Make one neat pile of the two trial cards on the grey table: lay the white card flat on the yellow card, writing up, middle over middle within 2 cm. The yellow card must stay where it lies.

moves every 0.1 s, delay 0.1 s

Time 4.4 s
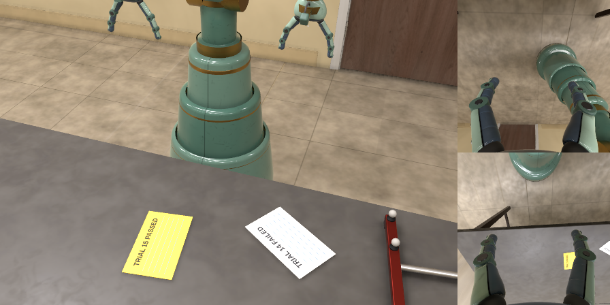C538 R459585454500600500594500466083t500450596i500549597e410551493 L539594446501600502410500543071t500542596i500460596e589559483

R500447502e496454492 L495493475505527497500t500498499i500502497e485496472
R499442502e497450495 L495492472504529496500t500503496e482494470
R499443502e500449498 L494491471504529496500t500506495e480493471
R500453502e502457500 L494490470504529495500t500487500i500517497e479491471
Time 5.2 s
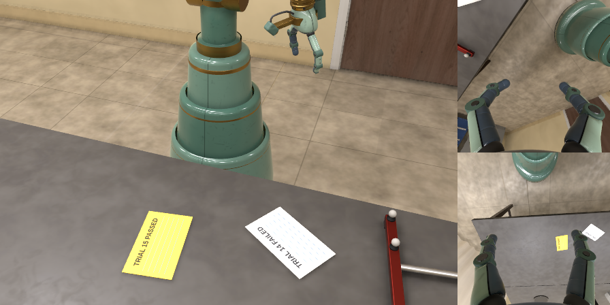C538 R460552454500600500594500466083t500450596i500549597e410523491 L535587418520598505478500597063t500538593i500464594e573551460

L492486464501529494500e474486479
L492485463500529494500e472487480
L493485462499530494500e473487483
L493485462498530494500
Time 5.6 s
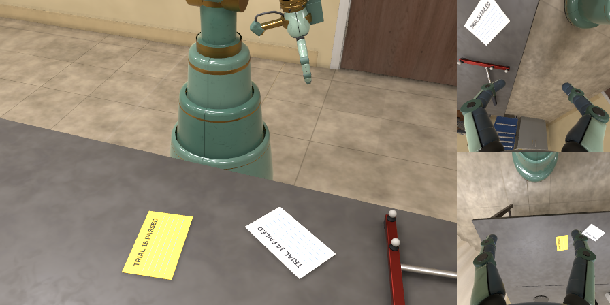C538 R460552454500600500594500466083t500450596i500549597e410523491 L532582403528596496515500599064t500538592i500463593e563545452

L492484462498530494500
L492484462498530495500
L492484462497529495500
L493484464496529495500
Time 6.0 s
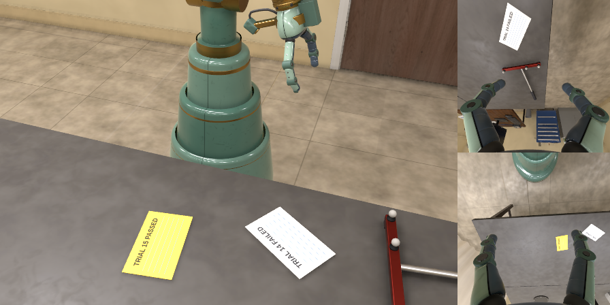C538 R459552454500600500594500466083t500450596i500549597e410523491 L529574384530593478559500581064t500538592i500463593e551540447

L494485467496528495500
L495488474497522497500
L497491482498515498500
L498494491
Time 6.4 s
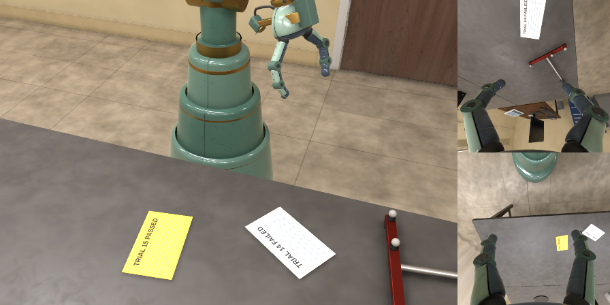C538 R459552454500600500594500466083t500450596i500549597e410523491 L527570373526591467579500562064t500538592i500463593e543536445

hold
L500499502499500500500
hold
L500499503
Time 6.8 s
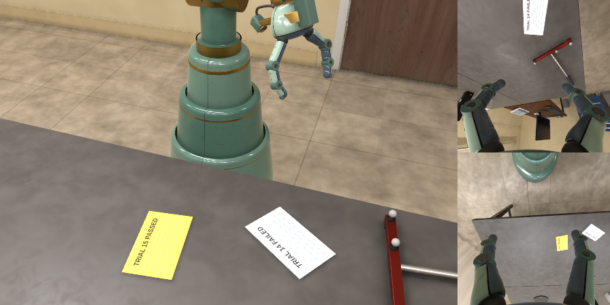C538 R459552454500600500594500466083t500450596i500549597e410523491 L527570372526591466580500560064t500538592i500463593e542536445

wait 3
L500499503
R499499502 L500498504
hold
R500499502 L500499504
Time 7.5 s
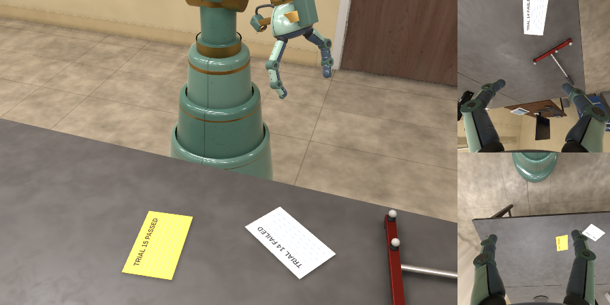C538 R459552454500600500594500466083t500450596i500549597e410523491 L527570373526591466580500561064t500538592i500463593e542536445

hold
hold
hold
R500502502e500506499 L500502502
R500507501e501515497 L500507502e494512499
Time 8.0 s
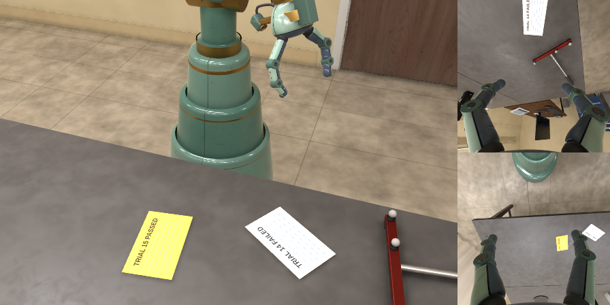C538 R459552454500600500594500466083t500450596i500549597e410524491 L527570373526591466580500561064t500538592i500463593e543536445

R499513501e501522496 L500512502e495519499
R499517501e500525497 L499517502e496522498
R500521502e500528496 L500521502e497526498
R500523501e500529496 L500523502500500500500e497527498
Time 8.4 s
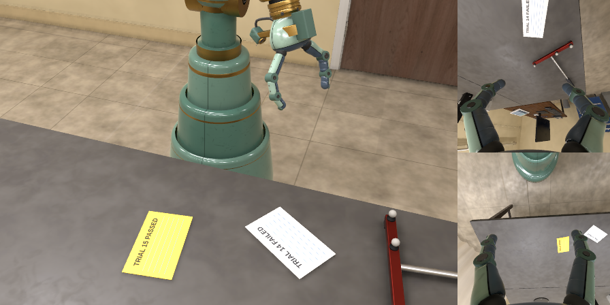C538 R459559454500600500594500466083t500450596i500549597e410534489 L527576373526591466580500561064t500538592i500463593e542546445

R500523501e500528496 L500523502e498526498
R500522501e500528496 L500522502e498526498
R500521502e500527496 L500520502e498525498
R500521502e500526497 L500520503e499524497
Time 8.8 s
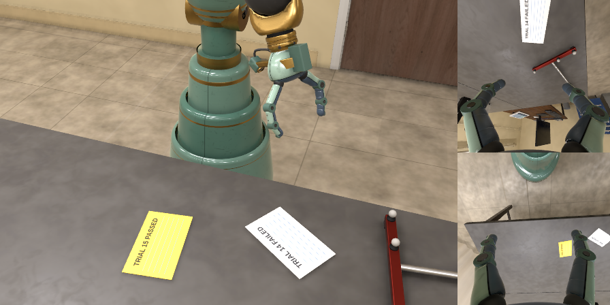C538 R459570454500600500594500466083t500450596i500549597e409546488 L527588373526591466580500560064t500538592i500463593e543557444

R500521501e500525496 L500520503e498524498
R500518501e500522497 L500518502e497522498
R500515501e500520497 L500516502e497519497
R500516502e500520497 L500516502e498519497
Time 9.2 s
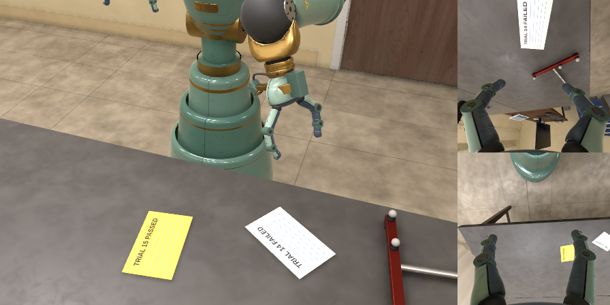C538 R459578454500600500594500466083t500450596i500549597e409555487 L527596373526591466580500560064t500538592i500463593e544567443

R500518502e500522497 L500517502e498520497
R499517501e500521497 L500516502e498520497
R500517501e500521497 L500516502e498520497
R500516501e500520496 L500516502e498520497
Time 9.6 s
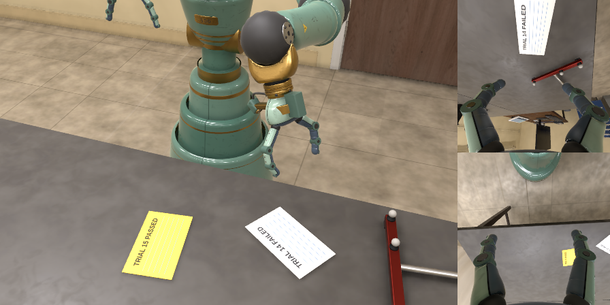C538 R459585454500600500594500466083t500450596i500549597e409564486 L527603373526591466580500560064t500538592i500463593e545576443

R500516501e500521496 L500517502e498520497
R500515502e500520496 L500515502e498520497
R500516502e499521497 L500516502e498520497
R500517501e499521497 L500516502e498520497
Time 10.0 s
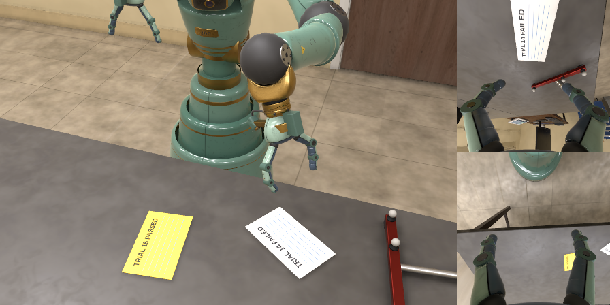C538 R459593454500600500594500466083t500450596i500549597e409572484 L527611373526591466580500560064t500538592i500463593e545584442

R499517501e499521497 L500517502e498520497
R499517501e499520497 L500516501e498520497
R500517501e499521496 L500516501e498521497
R500517502e500522496 L500517502e498522497
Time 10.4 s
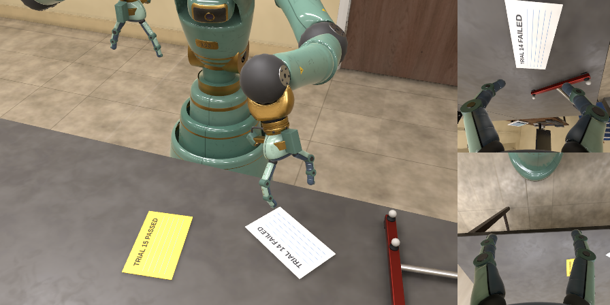C538 R459600454500600500594500466083t500450596i500549597e408581483 L527617373526591466580500561064t500538592i500463593e546593441

R500517502e500521496 L500517502e499521497
R500518502e499522496 L500517502e498522497
R500518501e500522496 L500517502e498522497
R500516501e500521496 L499515502e498521497
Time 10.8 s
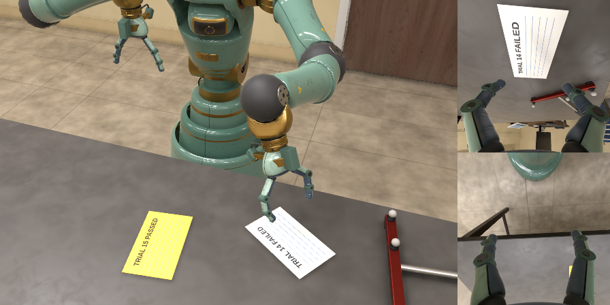C538 R459608454500600500594500466083t500450596i500549597e408590481 L527626373526591466580500560064t500538592i500463593e547603441

R500514502e500520495 L500513502e498520496
R500511502e500518494 L500510501e498520496
R500506501e501513496 L500505501e497514497
Le497506499
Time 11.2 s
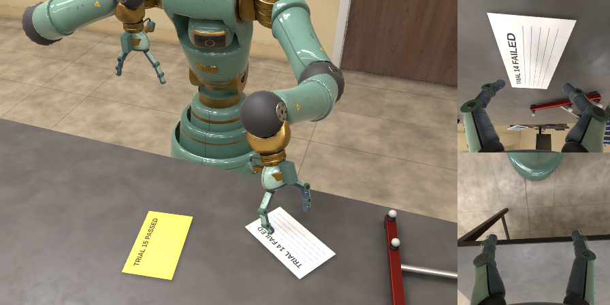C538 R459613454500600500594500466083t500450596i500549597e408597479 L527631373526591467580500561064t500538592i500463593e547611439

hold
R500500502
hold
L500500502
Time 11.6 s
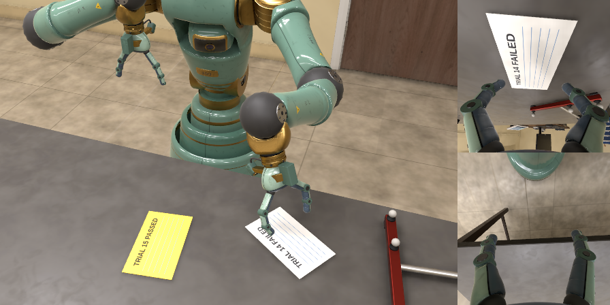C538 R459613454500600500594500466083t500450596i500549597e408597479 L527631373526591466580500560064t500538592i500463593e547611439

hold
Le502493499
Le505487499
Le506485499
Le505485499
